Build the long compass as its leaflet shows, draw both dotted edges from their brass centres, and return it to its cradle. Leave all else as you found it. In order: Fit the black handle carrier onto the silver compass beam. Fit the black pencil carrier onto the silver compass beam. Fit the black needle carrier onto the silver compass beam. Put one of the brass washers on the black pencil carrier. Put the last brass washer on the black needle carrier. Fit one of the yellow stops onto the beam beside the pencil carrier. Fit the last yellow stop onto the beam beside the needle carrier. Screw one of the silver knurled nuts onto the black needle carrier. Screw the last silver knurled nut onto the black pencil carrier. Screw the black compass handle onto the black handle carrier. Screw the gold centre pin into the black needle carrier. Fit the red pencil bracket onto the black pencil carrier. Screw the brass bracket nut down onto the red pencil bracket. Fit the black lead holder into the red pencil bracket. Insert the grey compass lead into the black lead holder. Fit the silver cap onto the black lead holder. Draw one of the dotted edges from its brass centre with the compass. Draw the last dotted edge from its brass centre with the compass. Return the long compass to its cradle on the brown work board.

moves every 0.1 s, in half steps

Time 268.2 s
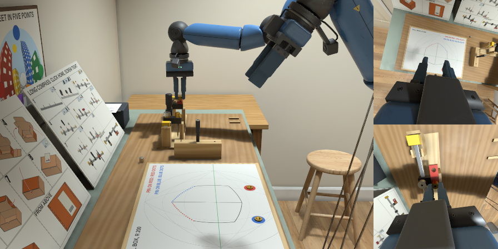C518 R492584586500600500600500494014e570523567 L531536437441581502502500600040e620547444

R494502503500616502500
R493502505500616500500
R495502505500616500500
R495502507500616500500
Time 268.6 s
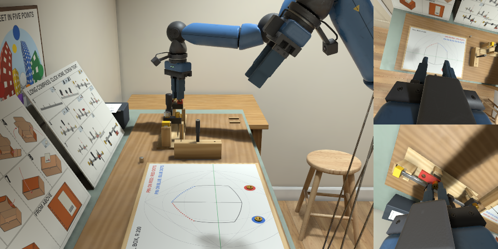C518 R491584586500600500559500419014e568521568 L531536437441581502502500600040e620547444

R497502508500616500500
R499502508500608500500
R499502506500566500500
R500502502500524500500
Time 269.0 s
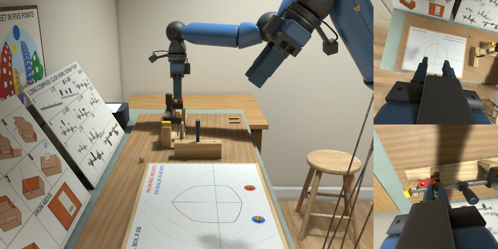C518 R490584588500600500501500400014e568520569 L531536437441581502502500600040e620547444

hold
hold
R500502500500498500510
R500502500500498500507
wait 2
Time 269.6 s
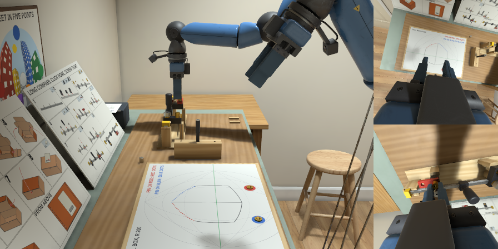C518 R490584588500600500500500400021e567520569 L531536437441581502502500600040e620547444

hold
hold
R502498500500492500500
R510498499500450500500
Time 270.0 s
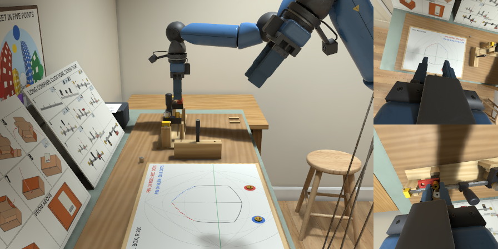C518 R490584588500600500508500400021e568520569 L531536437441581502502500600040e620547444

R516498500500406500500
R510498499500388502500
R502498500500384502500
R500500500500384500500
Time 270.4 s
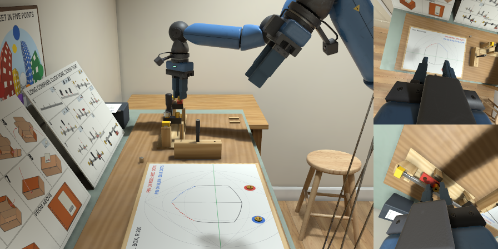C518 R492584588500600499580500439021e570523568 L531536437441581502502500600040e620547444

R500500500500384500500
R500500500500382500500
R502500500500382500500
R502498500500384500500
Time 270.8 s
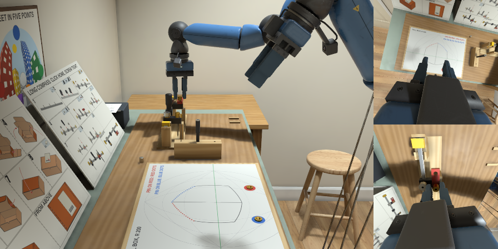C518 R492584588500600499597500524021e570522568 L531536437441581502502500600040e620547444

R502498500500384500500
R500498500502384500500
R500500500502384500500
R500500498500384500500
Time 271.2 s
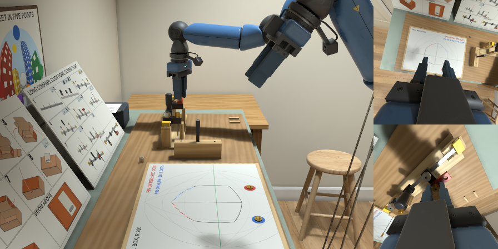C518 R492584588500600500543500590021e570522568 L531536437441581502502500600040e620547444

R500500500500382500500
R500500500500382500500
R500500500500384498500
R500498500500384500500
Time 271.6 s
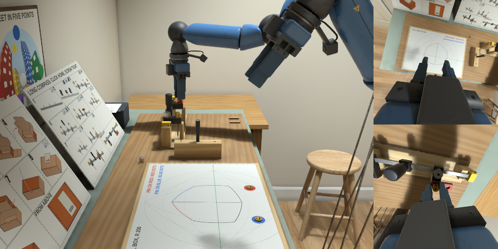C518 R492584588501600500457500590021e569522568 L531536437441581502502500600040e620547444

R500498500500384500500
R502500500500384500500
R500500500500384500500
R500500500500382500500
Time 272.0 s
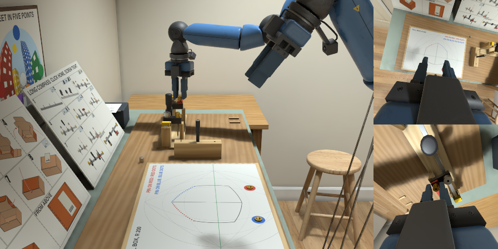C518 R492584588500600500403500524021e570522568 L531536437441581502502500600040e620547444

R500498500500384500500
R500500500500384500500
R500500500500384500500
R500500500500382502500
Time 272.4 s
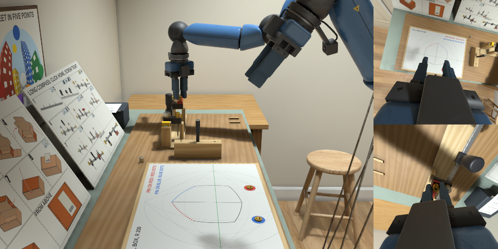C518 R492584588500600500420500440021e570522568 L531536437441581502502500600040e620547444

R500498500500392502479
R502500500500434500500
R500498500500476500500
hold
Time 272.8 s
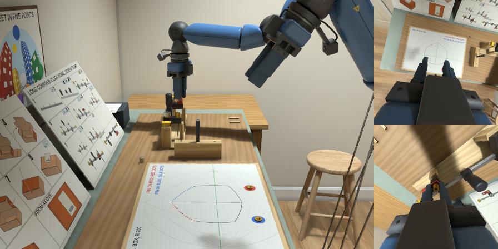C518 R492584588499600500451500413019e570523568 L531536437441581502502500600040e620547444

hold
R502500500
R502500500500508500500
R502500500500550500500
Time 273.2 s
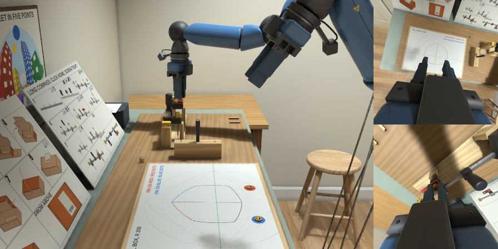C518 R492584588499600500445500417015e570523568 L531536437441581502502500600040e620547444

R500500500500594500500
R500500500500612500500
R500500500500616500500
R500500500500616500500
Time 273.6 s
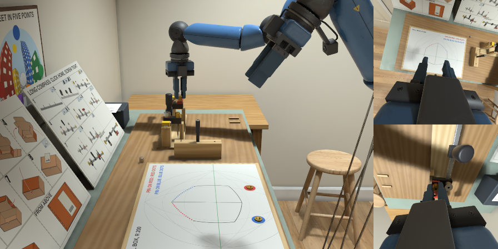C518 R492584588500600500401500486015e570523568 L531536437441581502502500600040e620547444

R500500500500616500500
R500500500500616500500
R500500500500616500500
R500500500500616500500
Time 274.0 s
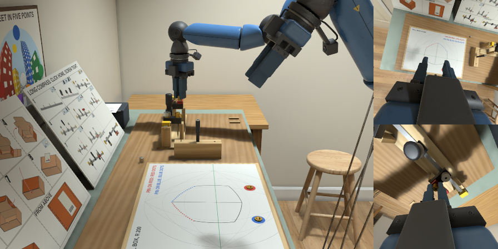C518 R492584588500600501426500568015e570522568 L531536437441581502502500600040e620547444

R500500500500618500500
R500500500500618502500
R500500500500616502500
R500500500500616500500
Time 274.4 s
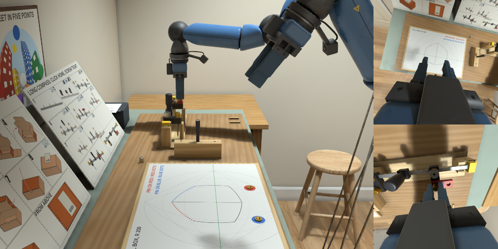C518 R492584588501600500506500600015e570522568 L531536437441581502502500600040e620547444

R500500500500616500500
R500500500500616502500
R500500500500616502500
R500500500500616500500
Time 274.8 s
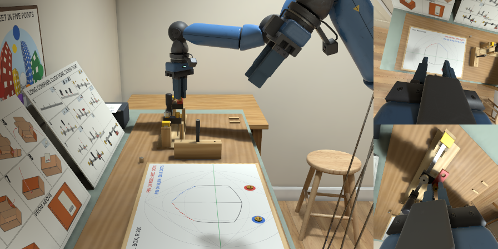C518 R492584588500600500581500559015e570522568 L531536437441581502502500600040e620547444

R500500500500618500500
R500500500500618500500
R500500500500616502500
R500500500500616502500
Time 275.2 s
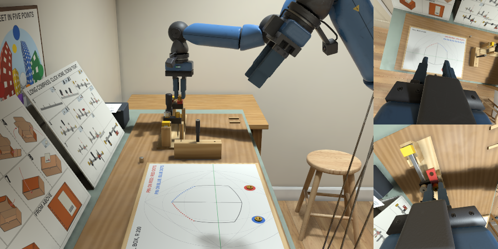C518 R492584588500600500596500474014e570522568 L531536437441581502502500600040e620547444

R500500500500616500500
R500500500500618500500
R500500500500618500500
R500500500500616500500
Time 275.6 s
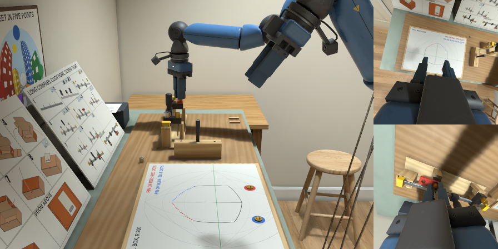C518 R492584588500600499540500408014e570522568 L531536437441581502502500600040e620547444

R502500500500608500500
R502500500500568500500
hold
hold
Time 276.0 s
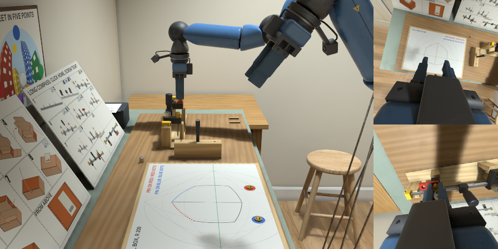C518 R492584588500600500500500400014e570522568 L531536437441581502502500600040e620547444

hold
R500500500500500500510
R500500500500500500507
hold
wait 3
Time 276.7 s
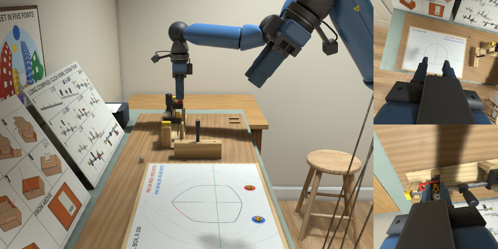C518 R492584588500600500500500400021e570522568 L531536437441581502502500600040e620547444

R500500500500474500500
R500500500500426500500
R500498500500394500500
R500498500500386500500
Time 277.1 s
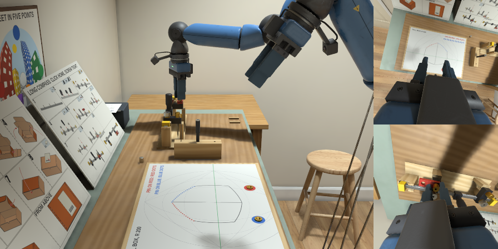C518 R492585588500600500546499411021e570522568 L531536437441581502502500600040e620547444

R500498500500384502500
R502500500500384502500
R502500500500384500500
R500500500500384500500
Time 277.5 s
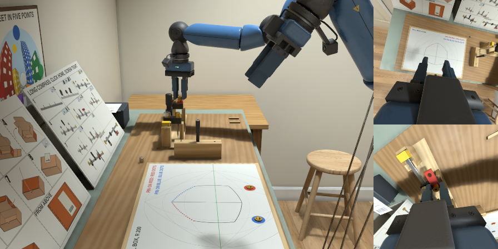C518 R492585588500600499598500480021e570522568 L531536437441581502502500600040e620547444

R500498500500384500500
R500500500500384500500
R500498500500382500500
R502498498500384500500
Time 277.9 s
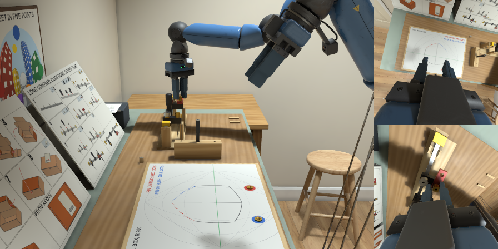C518 R492584588500600499577500563021e569522568 L531536437441581502502500600040e620547444

R500500500502384500500
R500500500502384500500
R500498500500384500500
R502500500500382500500
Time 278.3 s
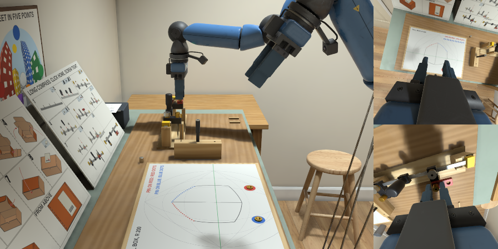C518 R492584588500600500500500600021e570522568 L531536437441581502502500600040e620547444

R502500500500384500500
R500500500500384500500
R500500500500382500500
R500500500500384500500
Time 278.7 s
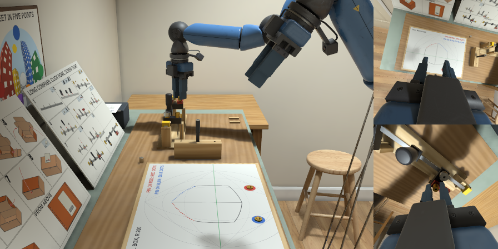C518 R492585588500600500422500563021e570522568 L531536437441581502502500600040e620547444

R500498500502384500500
R500498500502384500500
R500500498500384500500
R500500500500384500500
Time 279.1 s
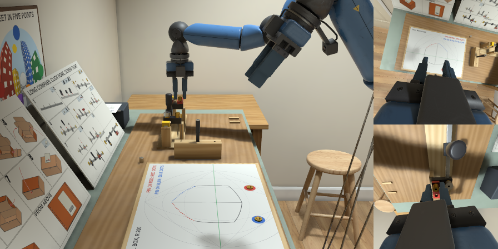C518 R492585588500600500402500480021e570523568 L531536437441581502502500600040e620547444

R500498500500384500500
R500500500500384500500
R500500500500410500479
R502500500500456500500
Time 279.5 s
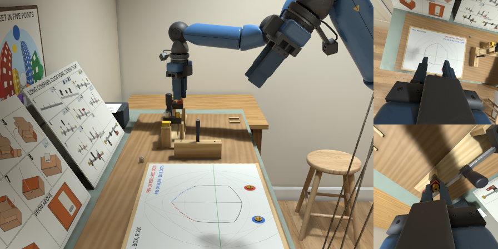C518 R492585588500600500447500415021e570523568 L531536437441581502502500600040e620547444

hold
hold
R500498500
hold
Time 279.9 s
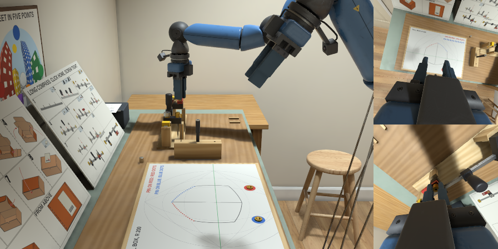C518 R492585588500600500451500413015e570523568 L531536437441581502502500600040e620547444

R500498500500526500500
R500498500500574500500
R500498500500606500500
R500498500500616500500
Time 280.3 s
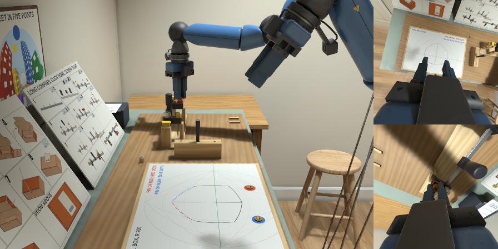C518 R492585588500600500417500445015e570523568 L531536437441581502502500600040e620547444

R500498500500616500500
R500498500500616500500
R500498500500616500500
R500498500500616500500
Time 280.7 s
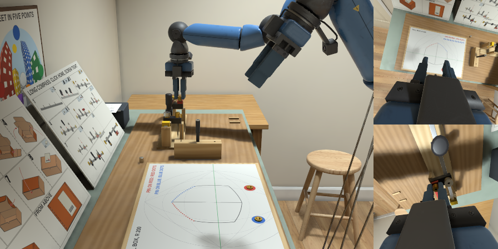C518 R492585588500600501405500530015e570522568 L531536437441581502502500600040e620547444

R500498500500616500500
R502498500500618502500
R502498500500618502500
R500498500500616500500
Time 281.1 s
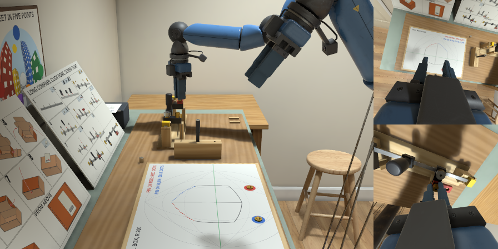C518 R492585588500600500463500593015e570523568 L531536437441581502502500600040e620547444

R500498500500616500500
R500498498500616502500
R500500498500616502500
R500500500500616500500
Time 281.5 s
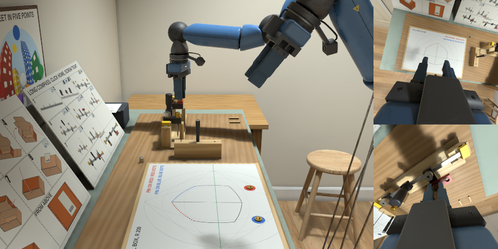C518 R492585588500600500548500587015e570522568 L531536437441581502502500600040e620547444

R500498500500616500500
R500498500500618500500
R500498500500618502500
R500498500500616502500
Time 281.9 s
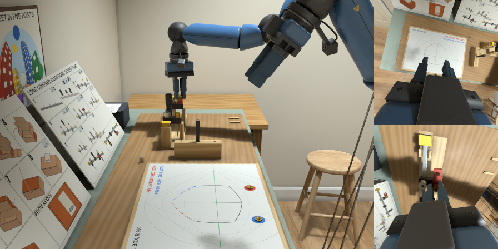C518 R492585588501600500599500517015e569522568 L531536437441581502502500600040e620547444

R502498500500616500500
R502498500500616500500
R500500500500616502500
R500500500500616502500
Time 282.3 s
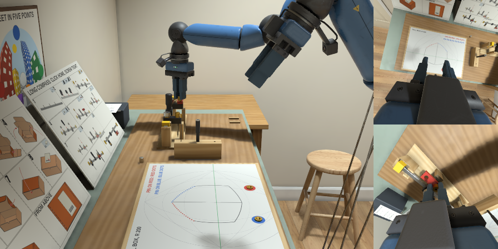C518 R492585588500600499576500435015e570522568 L531536437441581502502500600040e620547444

R500498500500618500500
R500498500500618500500
R500498500500590500500
R500498500500542500500
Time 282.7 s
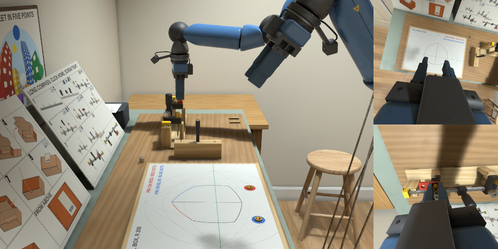C518 R492585588500600499505499400015e570523568 L531536437441581502502500600040e620547444

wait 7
R502498498500500500510
R502498498500500500506
R500498500
hold
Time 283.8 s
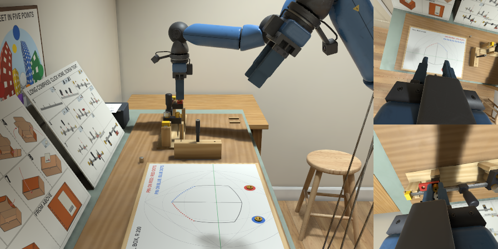C518 R492585588500600500501500400015e570522568 L531536437441581502502500600040e620547444

hold
hold
hold
hold
hold
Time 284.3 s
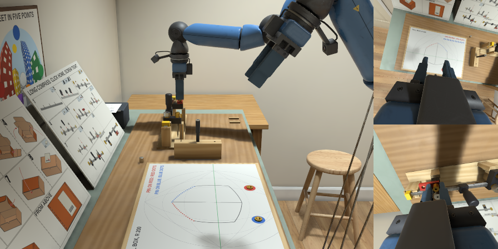C518 R492585588500600500501500400021e570522568 L531536437441581502502500600040e620547444

hold
R502500498500474500500
R500498498500428500500
R500498500500396500500
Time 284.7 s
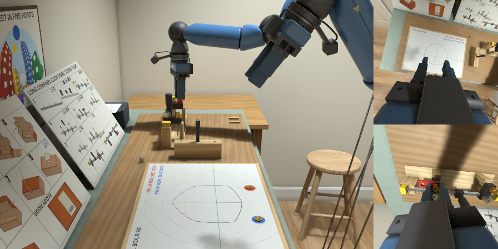C518 R492584588500600500536500407021e570522568 L531536437441581502502500600040e620547444

R500498500500384500500
R502500500500382500500
R502500500500384500500
R500500500500384500500
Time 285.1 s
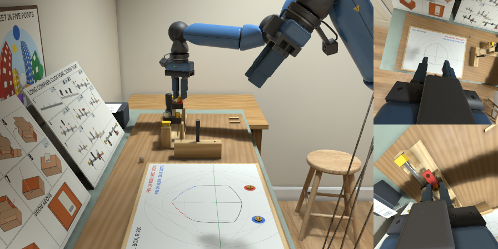C518 R492584588500600500595500469021e570522568 L531536437441581502502500600040e620547444

R500500500500384500500
R500500500500384500500
R500500500500384500500
R500498500500382500500
